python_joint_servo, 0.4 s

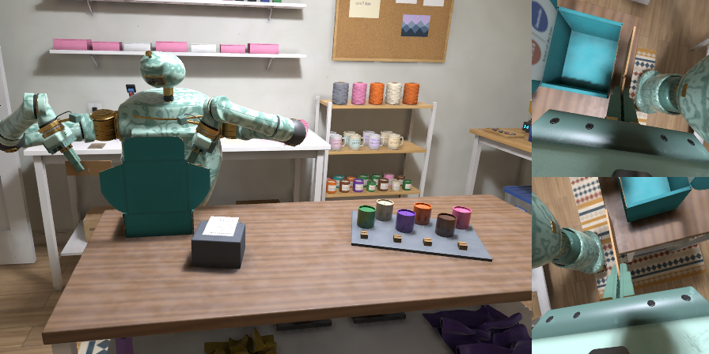R joints 90 68 -49 116 -103 116 -75, 433 -253 152, 1 47 -88, 100 -1 0, 2. L joints 107 41 -71 115 -103 96 -42, 451 71 147, 1 -47 -88, -100 -1 -1, 2. Torso joints 198. Base. Camera 1709 120 528, -94 15 -31, 15 99 2
right.servo_j([1.573, 1.181, -0.858, 2.031, -1.803, 2.032, -1.307])
right.gripper.move(0.002)
left.servo_j([1.862, 0.721, -1.234, 2.015, -1.789, 1.680, -0.740])
left.gripper.move(0.002)
torso.move(0.198)
base.move(0.000, 0.000, 0.000)

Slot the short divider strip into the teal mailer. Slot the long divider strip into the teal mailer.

right.servo_j([1.575, 1.179, -0.858, 2.032, -1.804, 2.033, -1.305])
right.gripper.move(0.000)
left.servo_j([1.861, 0.723, -1.233, 2.016, -1.788, 1.679, -0.742])
left.gripper.move(0.000)
base.move(-0.001, -0.014, 0.003)
